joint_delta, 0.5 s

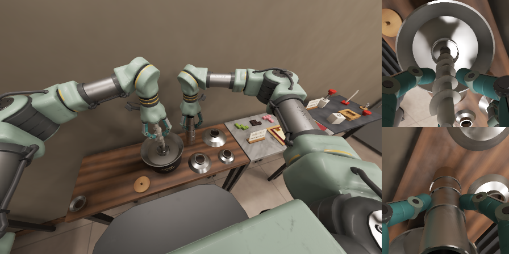R joints 93 32 -94 93 -122 106 28, 532 -160 156, 0 0 -100, -100 1 0, 38, tips 0 -27 146, 23 14 146, -24 13 146. L joints 92 12 -83 94 -128 120 41, 476 -4 211, 0 0 -100, 100 0 0, 29, tips 0 23 146, 20 -11 146, -19 -11 147. Torso joints 390. Base. Camera 105 -26 605, 66 -21 -72, -30 -95 0

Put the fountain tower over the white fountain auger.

R645462513465569618447485t500518493i479487488m522486489 L586520518497554549458545t500522500i520488500m480489500 B500500500
